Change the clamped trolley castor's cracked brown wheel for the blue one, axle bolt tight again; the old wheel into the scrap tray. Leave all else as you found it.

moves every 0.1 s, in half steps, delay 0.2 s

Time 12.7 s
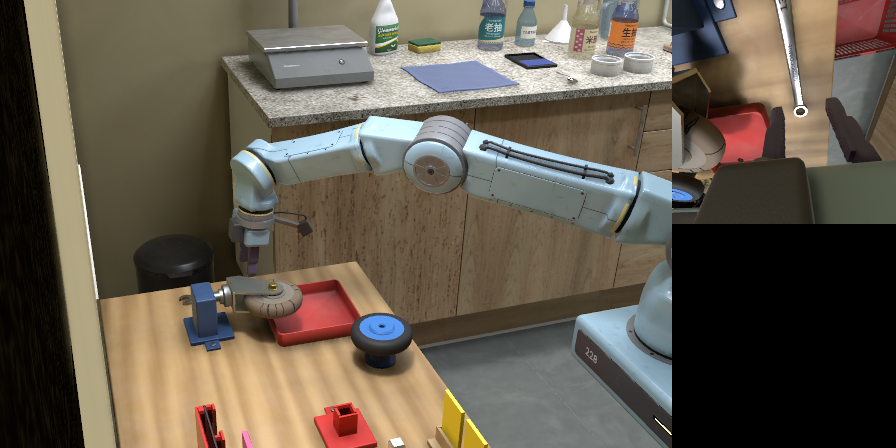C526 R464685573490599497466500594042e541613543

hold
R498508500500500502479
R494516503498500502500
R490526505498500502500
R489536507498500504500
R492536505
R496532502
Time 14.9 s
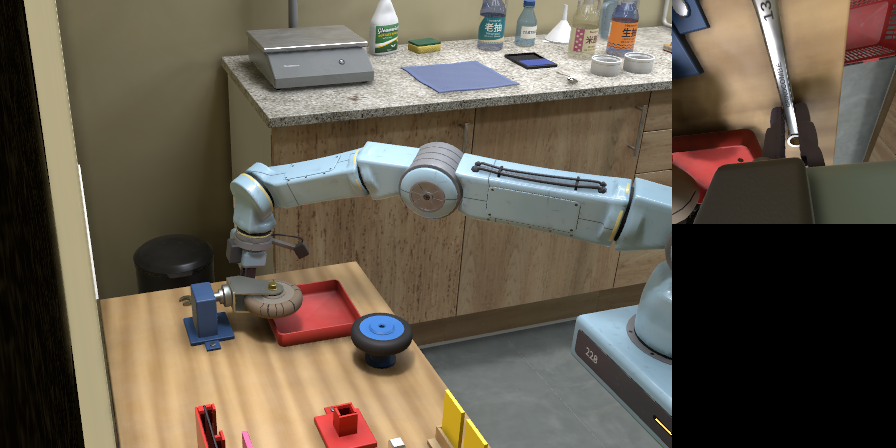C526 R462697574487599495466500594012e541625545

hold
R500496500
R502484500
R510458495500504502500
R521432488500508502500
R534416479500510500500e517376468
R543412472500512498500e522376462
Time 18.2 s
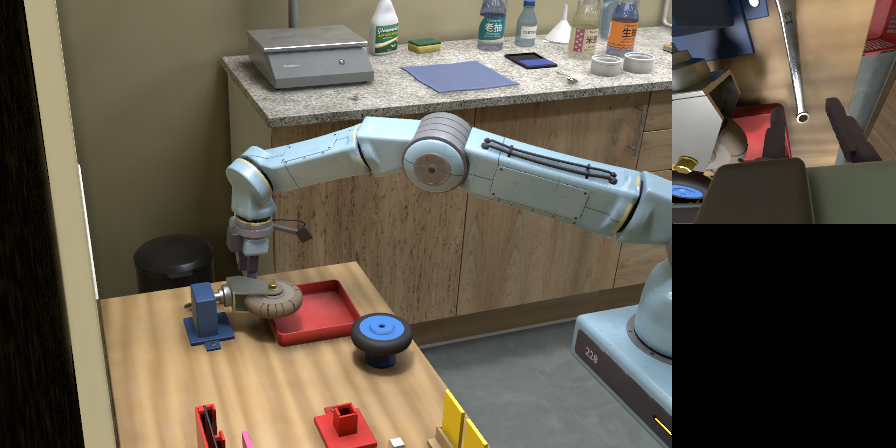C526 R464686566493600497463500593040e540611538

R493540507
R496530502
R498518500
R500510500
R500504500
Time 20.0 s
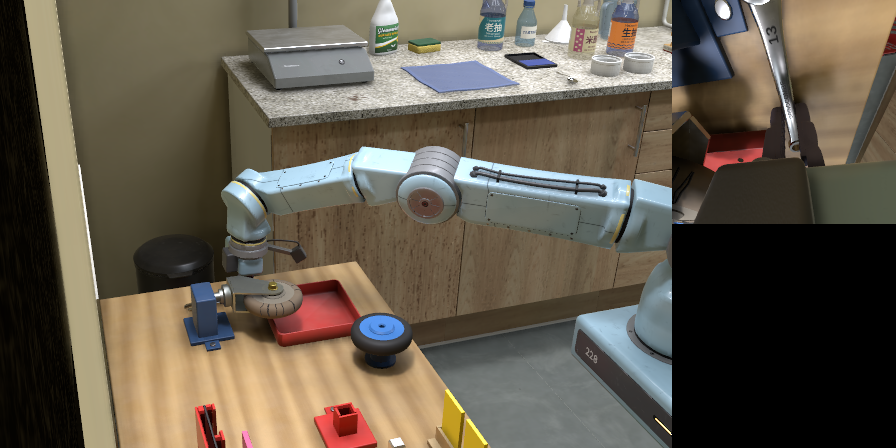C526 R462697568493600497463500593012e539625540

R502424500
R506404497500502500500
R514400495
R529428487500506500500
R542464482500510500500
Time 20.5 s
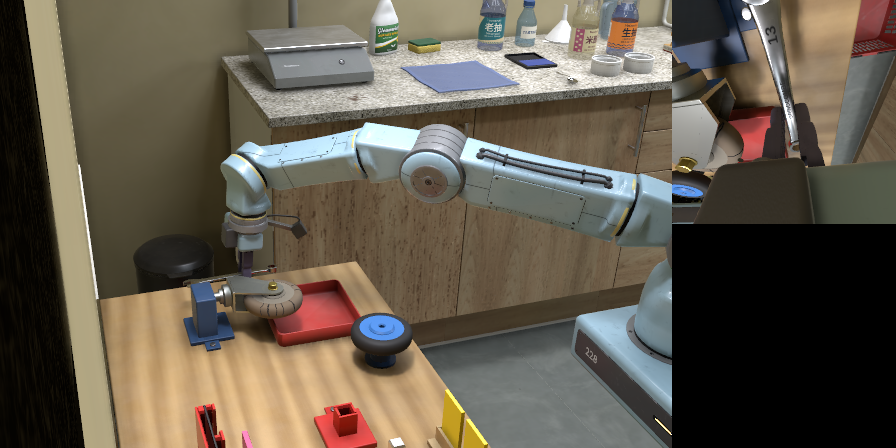C526 R462682568493600497464500593012e540614539

R546480479500510500500
R552484479500510500500
R566492474500514498500
R577496468500516498500
R585498464500518500500
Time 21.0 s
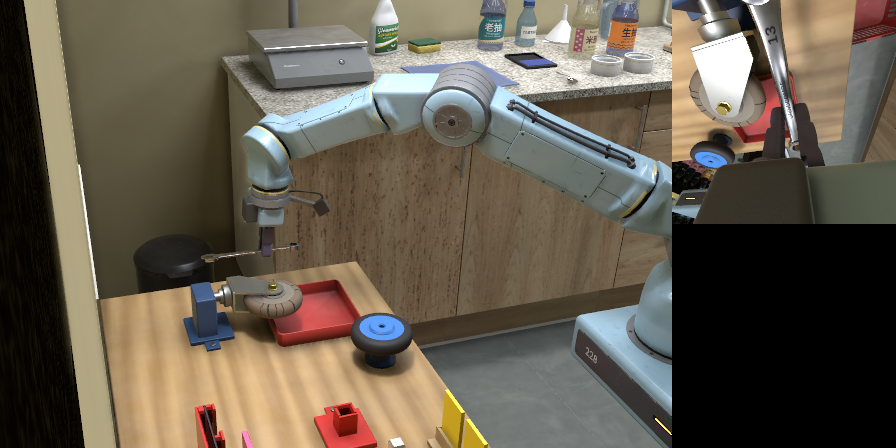C526 R473670563493600498471500596012e547588533

R595500461500520500500
R600502456500522498500
R592510459500520498500e536448460
R575518463500518498500
R539522472500512500500
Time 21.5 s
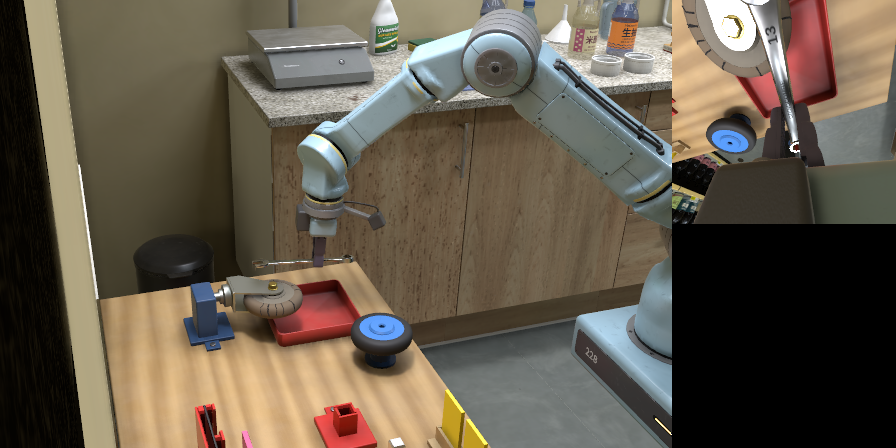C526 R497670552493600499489500599012e559567524

R502522482
R483516490
R477506492
R480500496500496500500
R482500500500494500500
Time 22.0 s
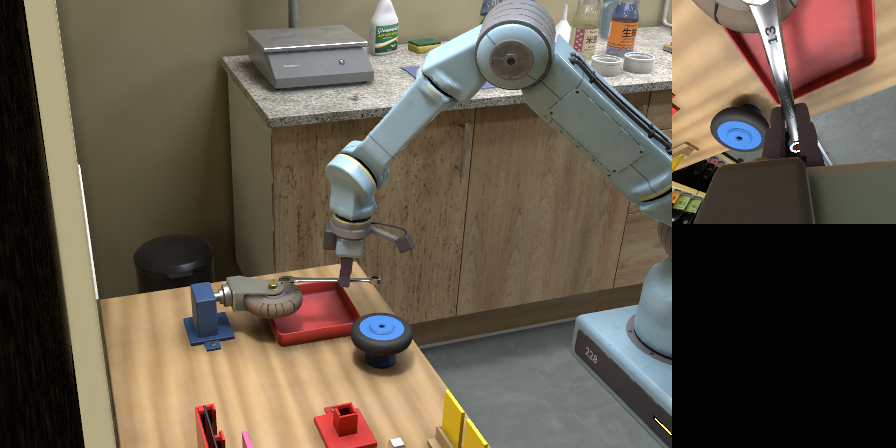C526 R506675545493600500498500600012e560564519

R486500503500492500500
R490500505500494500500
R496500502500496500500
hold
hold
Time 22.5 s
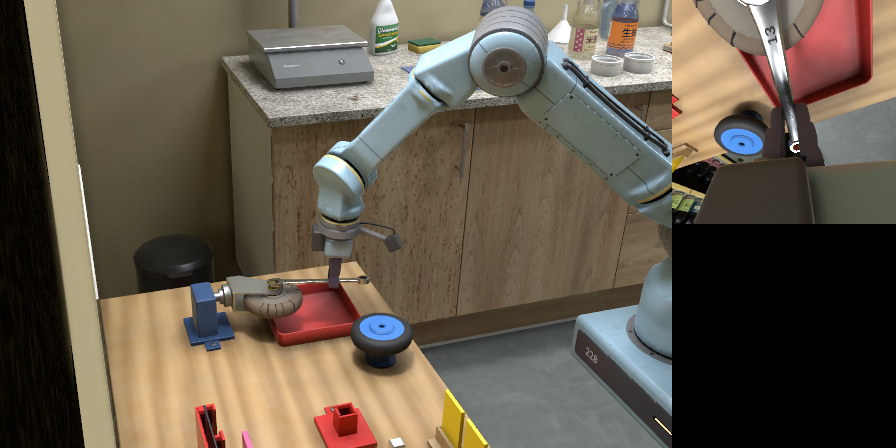C526 R501675545493600499493500600012e558567520

R498500504500494500500
R497500510500490500500
R498500518500482502500
R495500529500472502500
R493500535502464500500
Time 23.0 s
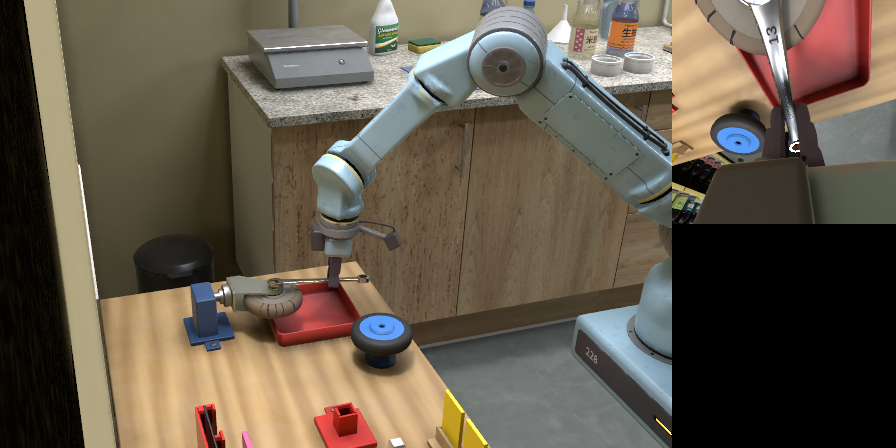C526 R501675546493600499488500599012e558567520

R488500539502458500500
R482500546502450500500
R475502551500442500500
R469502549500438502500
R464500544500438502500
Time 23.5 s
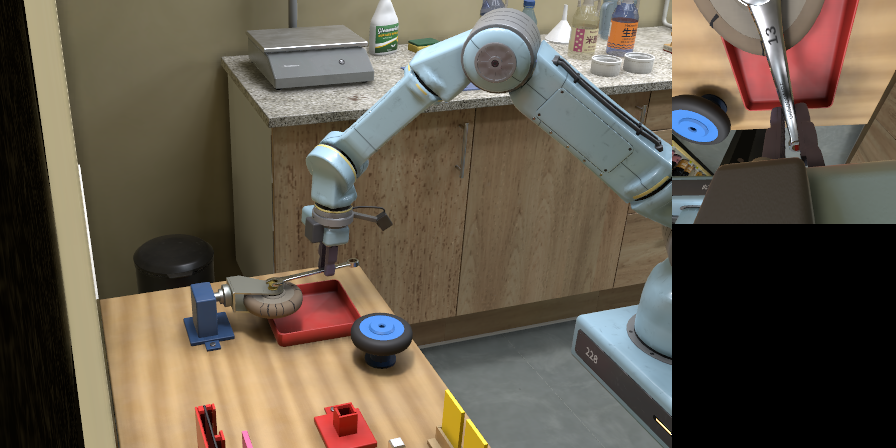C526 R498675556495600497450500587012e558569531

R461500538502442500500
R461500532502446502500
R470500523500460502500
R479500514500474500500
R488500505500488500500
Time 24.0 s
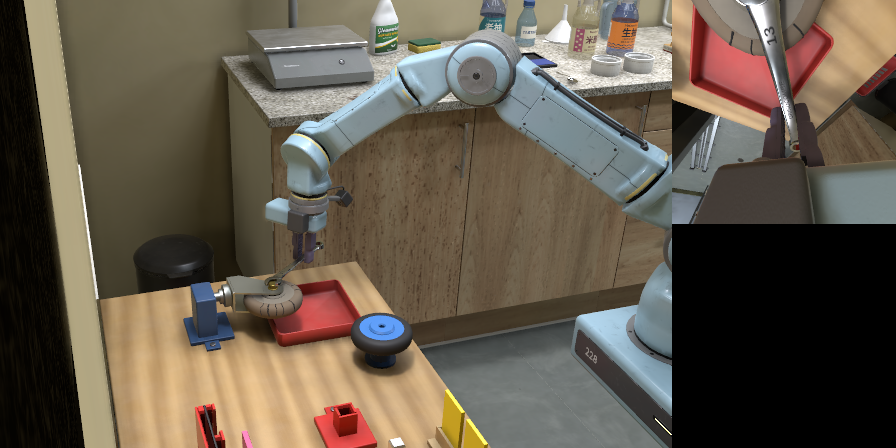C526 R488675566497600494412500547012e556579544

hold
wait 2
R502500502500502500500
R505500506500504500500
R507498513500504500500
R504494524500506500500
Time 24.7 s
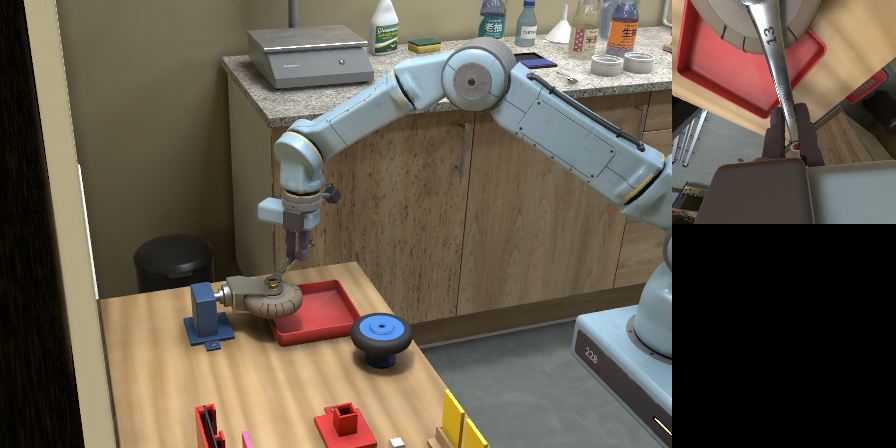C526 R487675568497600493408500540012e554582546

R493488529500512500500
R476486526500522500500
R454490521500536500500
R437496512500546500500
R432512503500550500500
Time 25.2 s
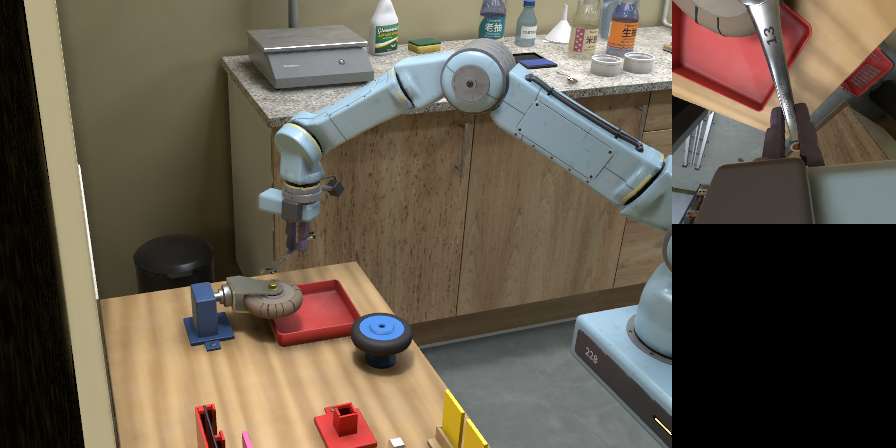C526 R485673574496600494413500550012e554584548

R439528496500550500500
R447556489500550500500
R456578484500550502500
R468582483500540502500
R477570488500528500500
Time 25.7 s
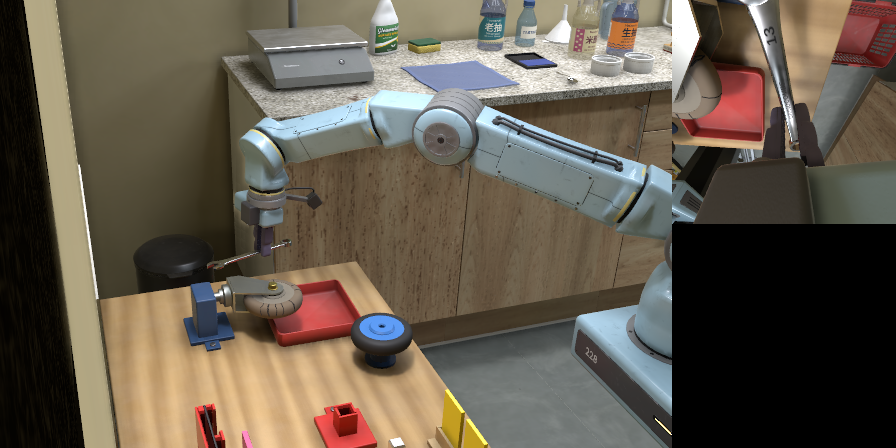C526 R469679574495600496445500584012e544606545

R487552493500516500500
R496534496
R498516500
R498510500
hold
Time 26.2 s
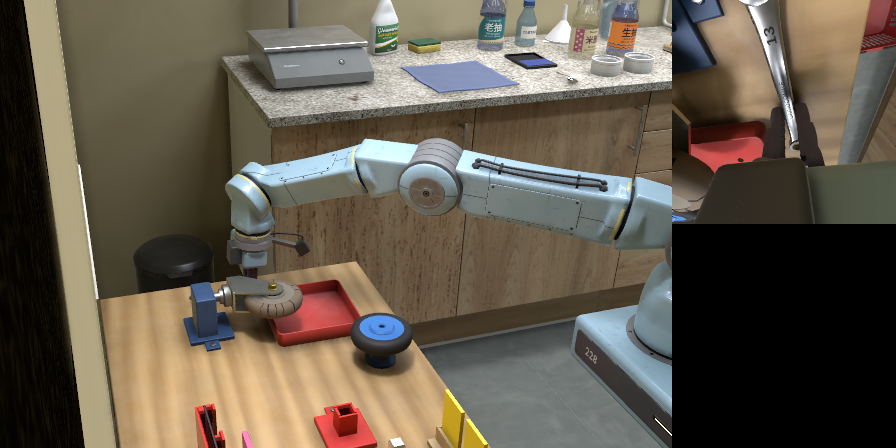C526 R464696572494600498466500594012e540623543

hold
R500500500500500500511
hold
hold
hold
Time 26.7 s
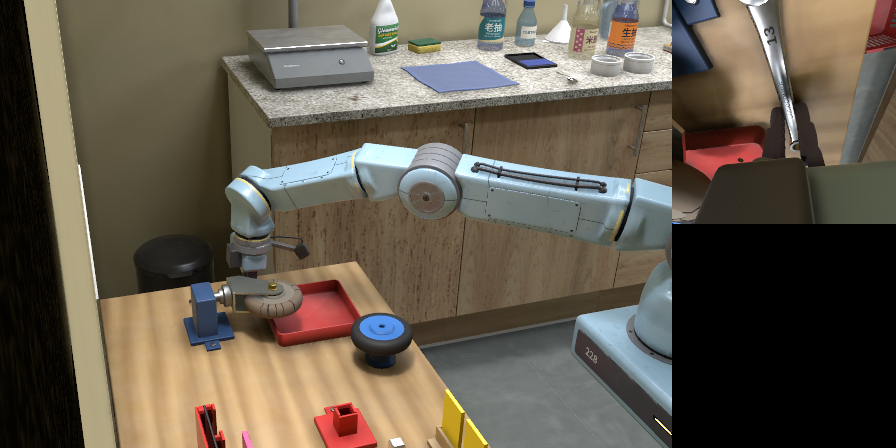C526 R464697572494600498466500594014e540625543

hold
R502496500
R502486498500504500500
R503468492498518500500
R503454488498536498500
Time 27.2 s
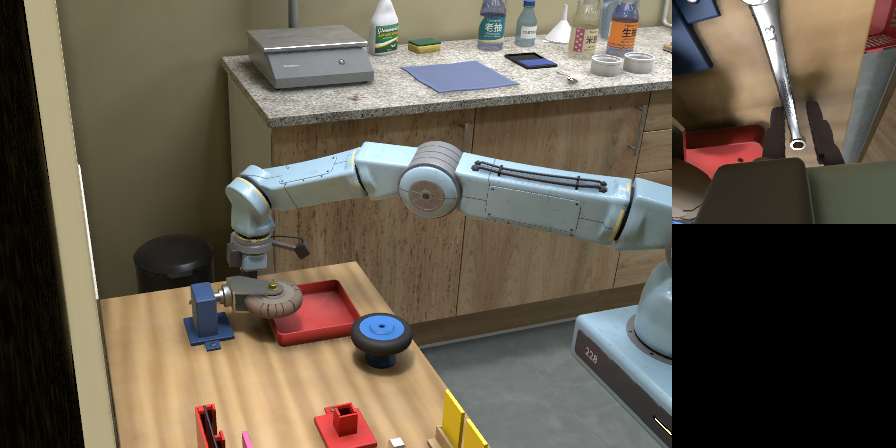C526 R464696572494600498467500594023e540624543

R504442483496562498500
R506438479496584496500
R508436479494596497500
R506438479494600497500
R508442481494602497500
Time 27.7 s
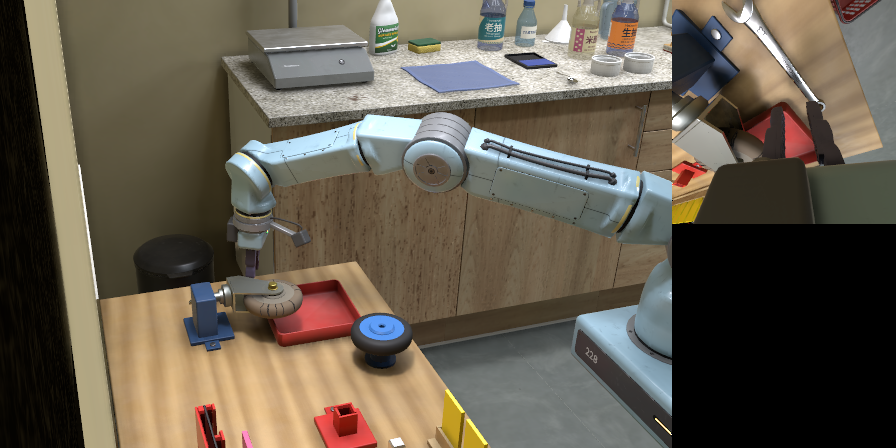C526 R465682567494600498520503598023e541611538

R508452479496602496500
R508470483496600496500
R508486481494602497500
R510496483494600497500e494496462
R510498483496600496500e494498460
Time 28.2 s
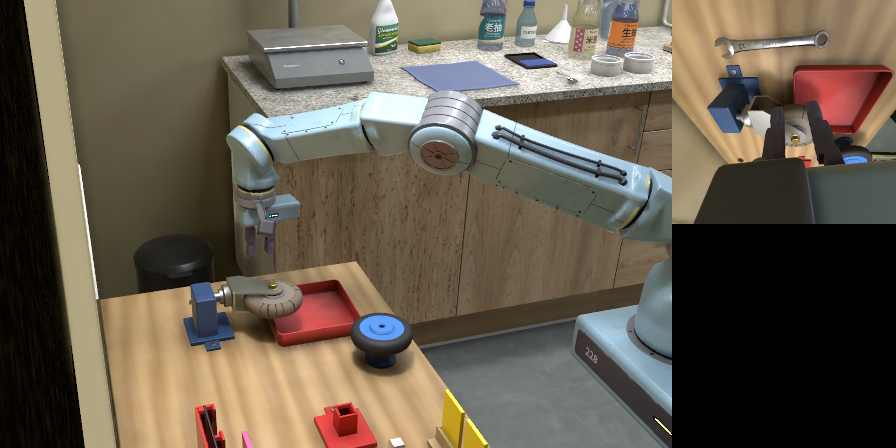C526 R467670562495600499592505538023e541600530

R510500481496600496500
R512500483496602496500
R514500483498600496500
R514500481498602498500
R514500483498600498500
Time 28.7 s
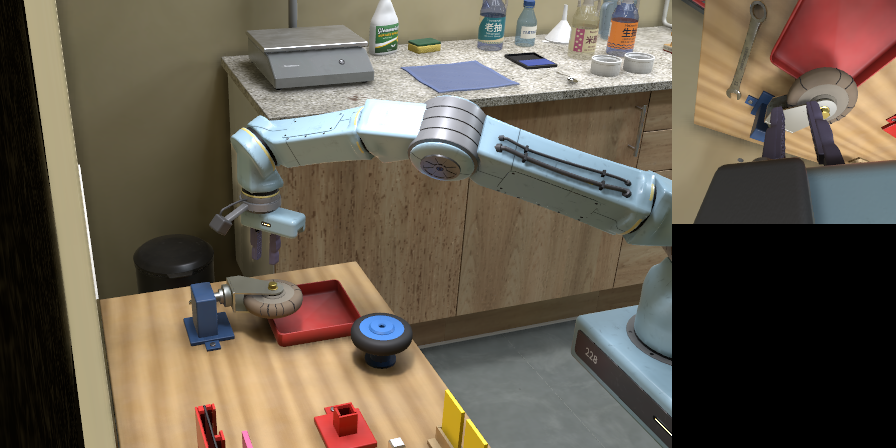C526 R471669557498600499578501438023e540598517

R516502482498600498500
R516502478498600498500
R516500476498600498500
R516502478498600498500
R514506479498598498500
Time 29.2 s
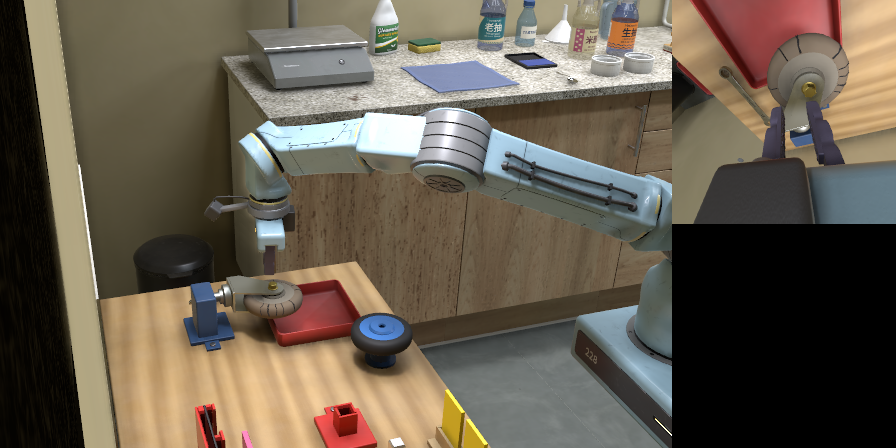C526 R474669552499600500504500400023e540598507

R512512481500580498500e496524458
R509518485500556498500e497526466
R503522490500532500500
R500522496
R498516498
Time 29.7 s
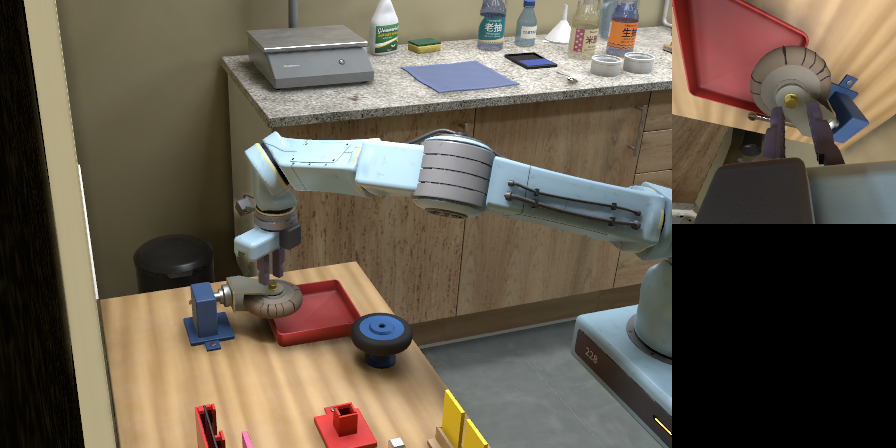C526 R478673546500600500436500423023e540603496

R498508496
hold
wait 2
R498500498500500500477
hold
hold
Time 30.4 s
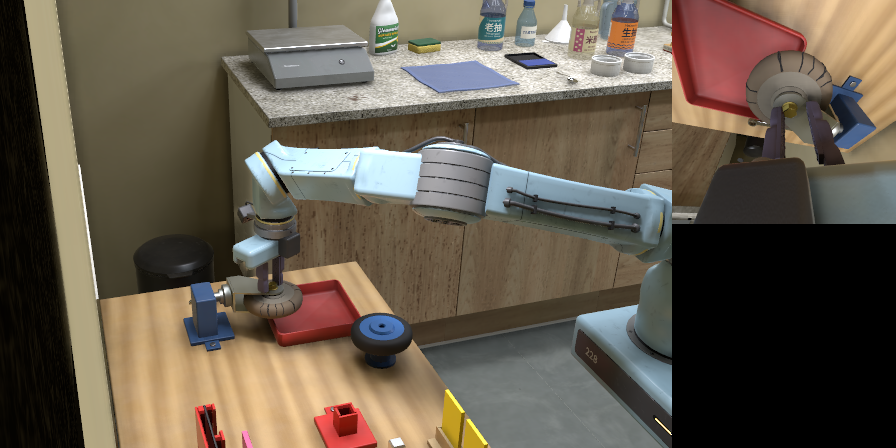C526 R477675546500600500435500424023e539605495

hold
hold
hold
R500500500500498500500
R498500500500484500500
R498500500500464500500
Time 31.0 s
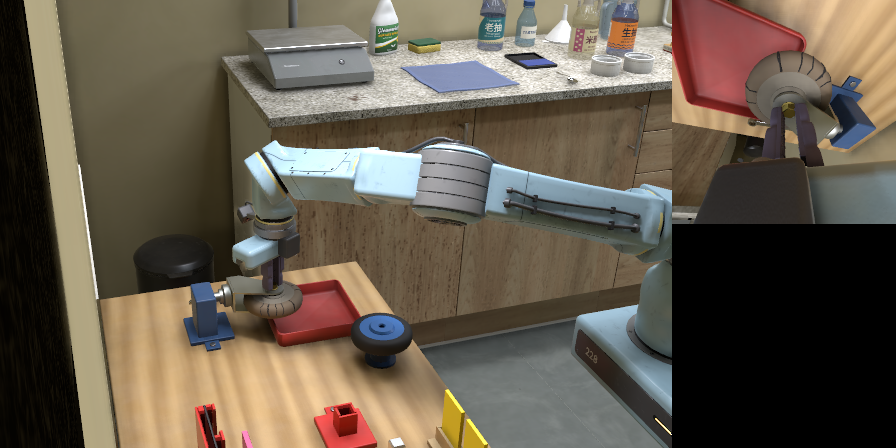C526 R477675546500600500434500425012e539605495

R496500500500434500500
R494500501500408500500
R494500501502394500500
R494500499502388500500
R494500499500388500500
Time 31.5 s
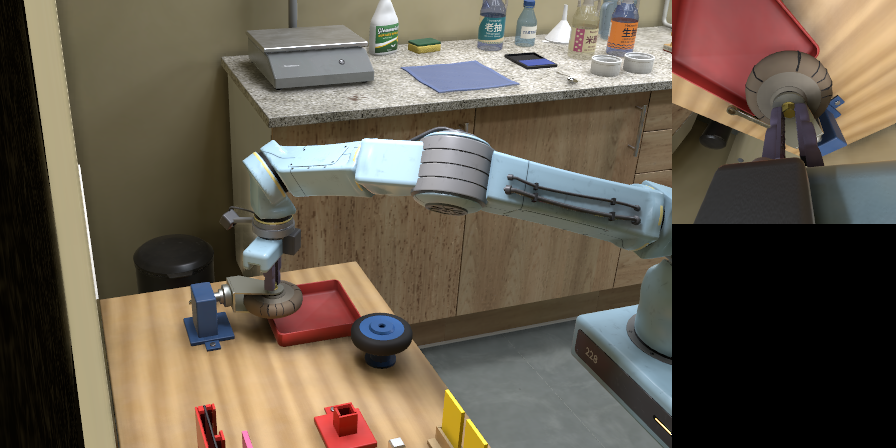C526 R477675546500600500476500403012e540601499

R494500497500386500500
R496500496500386500500
R496500496500386500500
R498500496502388500500
R498500496502388500500
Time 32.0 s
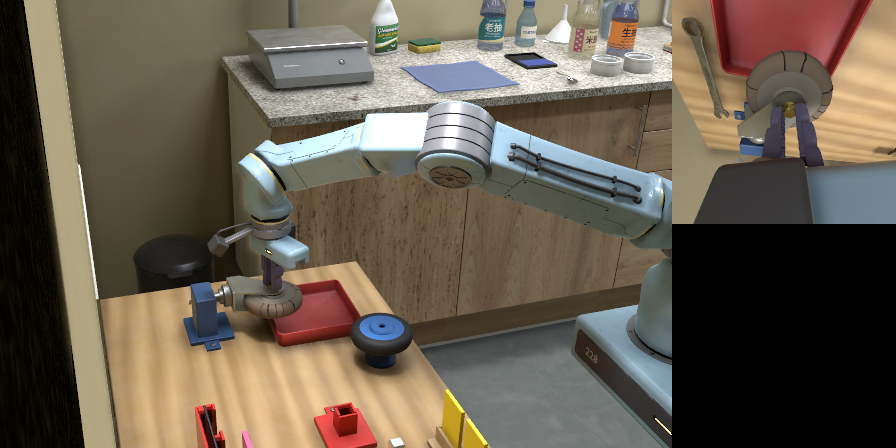C526 R475675546500600500574500433012e541595507

R500500496502386500500
R500500496502386500500
R502500498502386500500
R502500498500388500500
R504500498500388500500
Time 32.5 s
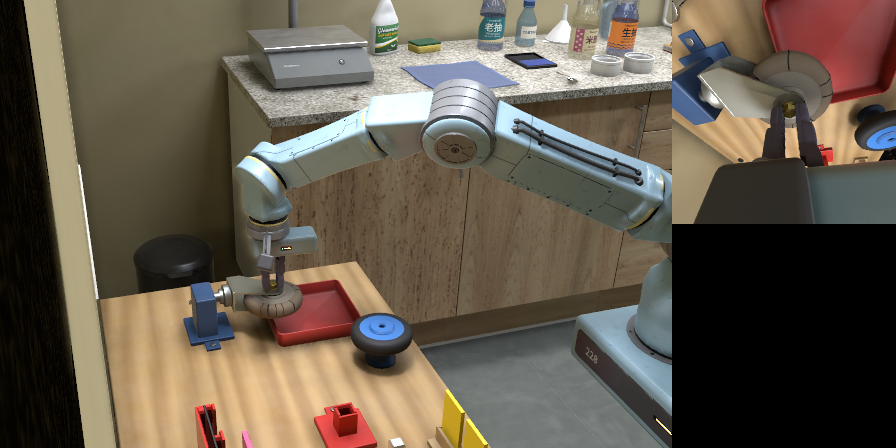C526 R475675544500600500594500534012e543590514

R504502500502388502500
R504502500502388502500
R504502502502388500500
R504502504500388500500
R504502504500386500500
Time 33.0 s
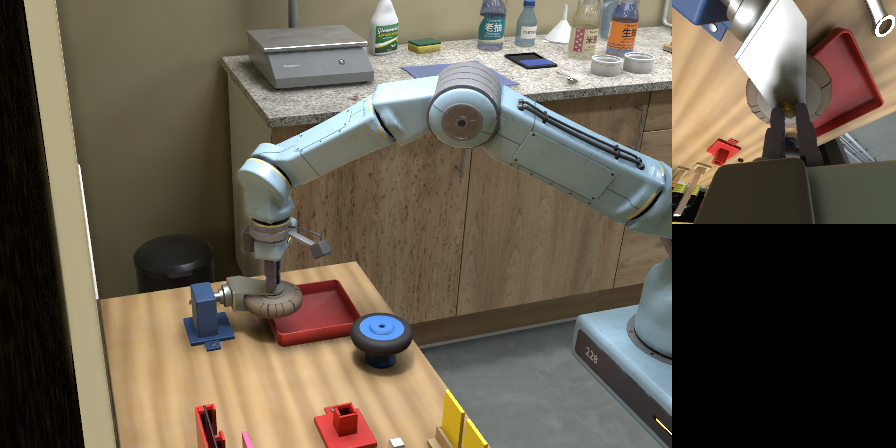C526 R476675543500600500514500599012e546586523

R502502504500386500500
R503502506500388500500
R503502506500390500500
R501502506500392500500
R501502506500392500500
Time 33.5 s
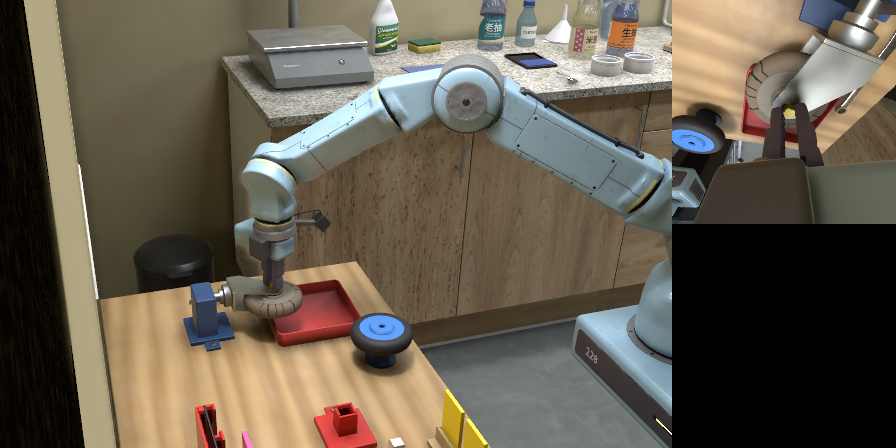C526 R477675544500600500419500559012e548585532

R501502506500392500500
R499502506500394500500
R498502504500398500500
R498502504500420500500
R498502502500446500500
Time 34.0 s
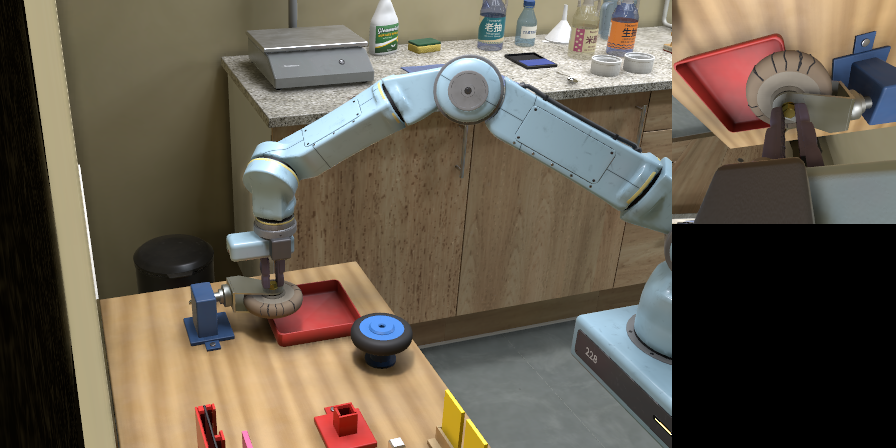C526 R477675545500600500408500461012e550586540

R500502502500472500500
R500502500500490500500
hold
hold
R502502500500500500511
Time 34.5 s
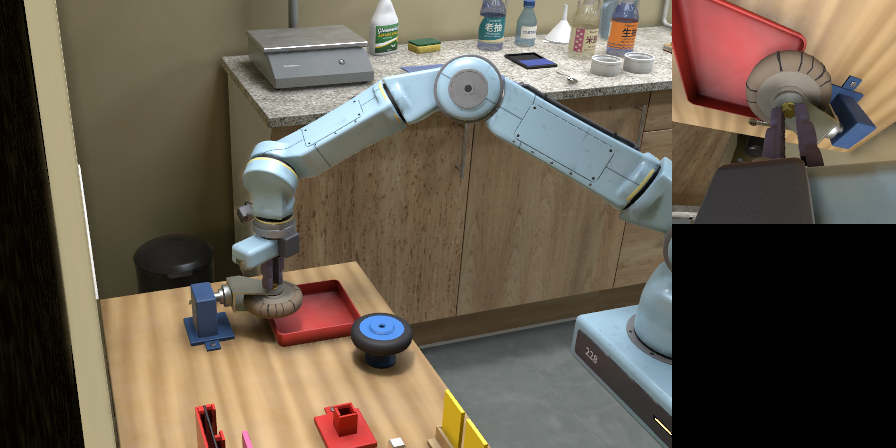C526 R477675546500600500434500425012e550587543

hold
hold
hold
R500500502500502500500
R502502502500506500500
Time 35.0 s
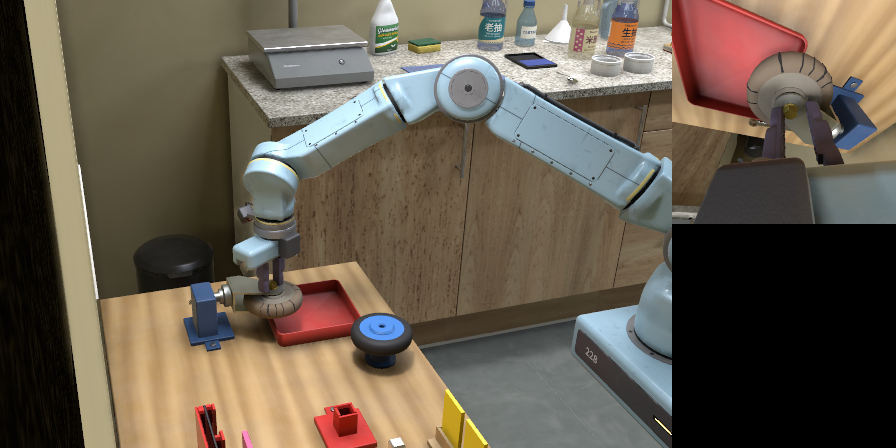C526 R477675546500600500434500424023e551587543

R504502502500520500500
R506500501500546500500
R506500499500572500500
R506500495500590500500
R503500490500602500500
